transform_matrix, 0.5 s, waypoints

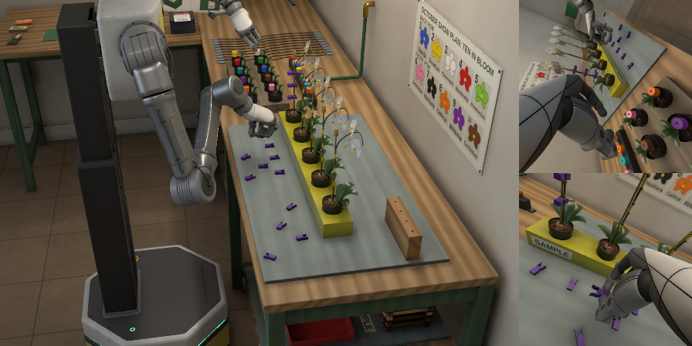R 413 -57 94, -3 21 -98, 100 -8 -5, 0, tips 18 41 122, 20 64 123, 7 48 68, -11 47 60. L 462 379 221, 50 4 -87, -8 100 0, 13, tips 16 -30 123, 18 -71 124, 7 -47 80, -11 -44 71. Base. Camera 133 -1901 1163, 12 83 -54, 99 -16 -2
right matrix: 0.086 0.996 -0.031 0.413 0.974 -0.077 0.211 -0.057 0.208 -0.048 -0.977 0.094; gripper: 0.000; thumb: 0.018 0.041 0.122; index: 0.020 0.064 0.123; middle: 0.007 0.048 0.068; ring: -0.011 0.047 0.060
left matrix: -0.863 -0.083 0.498 0.462 -0.071 0.997 0.042 0.379 -0.500 0.001 -0.866 0.221; gripper: 0.013; thumb: 0.016 -0.030 0.123; index: 0.018 -0.071 0.124; middle: 0.007 -0.047 0.080; ring: -0.011 -0.044 0.071
base: 0.000 0.000 0.000

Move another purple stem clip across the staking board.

right matrix: 0.625 0.773 0.109 0.437 0.759 -0.634 0.149 -0.198 0.185 -0.010 -0.983 0.063; thumb: 0.021 0.068 0.108; index: 0.024 0.039 0.107; middle: 0.007 0.049 0.068; ring: -0.011 0.046 0.060
left matrix: -0.863 -0.083 0.498 0.462 -0.072 0.997 0.043 0.379 -0.500 0.001 -0.866 0.221; gripper: 0.012; middle: 0.007 -0.046 0.080
